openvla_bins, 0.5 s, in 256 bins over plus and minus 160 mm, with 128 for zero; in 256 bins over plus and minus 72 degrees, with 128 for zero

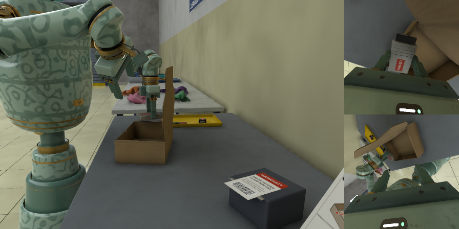R -129 -84 700, 7 54 84, -32 81 -49, 70. L -85 -4 1051, 0 97 24, 32 22 -92, 58. Base. Camera 353, 0 -97 -23

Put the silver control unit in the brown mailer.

128 128 128 128 128 128 163 118 154 25 128 163 136 110 128 128 128
